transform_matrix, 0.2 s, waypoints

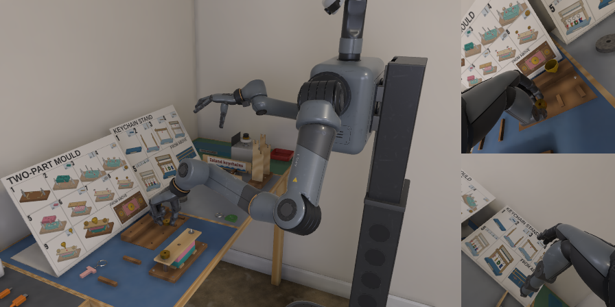R 590 -101 272, 49 13 -86, 84 22 50, 96, tips 17 -13 122, 29 106 123, 6 107 125, -18 107 121. L 505 322 45, 0 0 -100, -98 -18 0, 18, tips 17 -27 123, 25 -64 125, 6 -60 125, -13 -41 57. Camera -160 1156 682, 43 -83 -36, -89 -46 1
right matrix: -0.258 0.835 0.486 0.590 0.966 0.223 0.130 -0.101 0.001 0.503 -0.864 0.272; gripper: 0.096; thumb: 0.017 -0.013 0.122; index: 0.029 0.106 0.123; middle: 0.006 0.107 0.125; ring: -0.018 0.107 0.121
left matrix: 0.175 -0.985 0.001 0.505 -0.985 -0.175 0.004 0.322 -0.004 -0.002 -1.000 0.045; gripper: 0.018; thumb: 0.017 -0.027 0.123; index: 0.025 -0.064 0.125; middle: 0.006 -0.060 0.125; ring: -0.013 -0.041 0.057

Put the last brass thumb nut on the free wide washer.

right matrix: -0.259 0.835 0.486 0.589 0.966 0.224 0.131 -0.101 0.000 0.503 -0.864 0.273; index: 0.029 0.106 0.124
left matrix: 0.358 -0.934 0.002 0.463 -0.934 -0.358 0.000 0.334 0.001 -0.002 -1.000 0.065; gripper: 0.004; thumb: 0.018 -0.035 0.122; index: 0.025 -0.060 0.124; middle: 0.006 -0.058 0.124; ring: -0.013 -0.042 0.057
